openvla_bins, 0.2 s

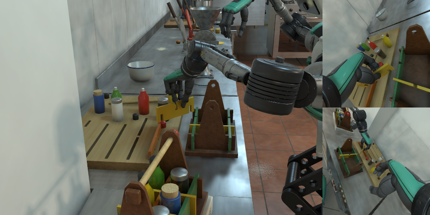R 264 -267 1310, -3 94 33, -88 13 -45, 40, tips 15 19 124, 24 74 125, 6 75 125, -10 40 67, -21 39 60. L 64 -16 1151, -2 91 42, 54 36 -76, 3, tips 15 -38 124, 24 -56 125, 6 -56 125, -10 -42 56, -22 -42 51. Base. Camera 549, -3 -93 -36

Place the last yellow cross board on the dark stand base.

128 128 128 128 128 128 107 128 128 128 128 128 128 128 128 128 128 128 128 128 128 128 149 123 135 129 156 139 0 128 128 128 128 128 128 128 128 128 128 128 128 128 128 128 128 128 128
